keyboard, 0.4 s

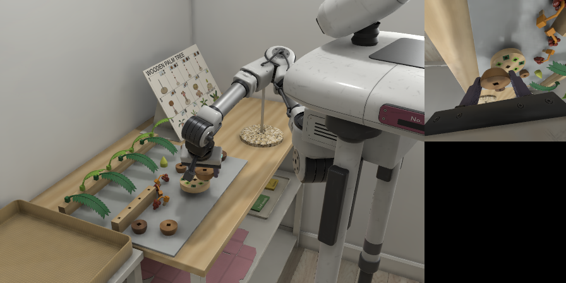R -29 677 1102, 6 86 51, -99 -2 15, 59. Base. Camera 774, 0 46 89, 100 1 0

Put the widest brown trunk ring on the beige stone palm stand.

> d41 r34 w80 e5 x10
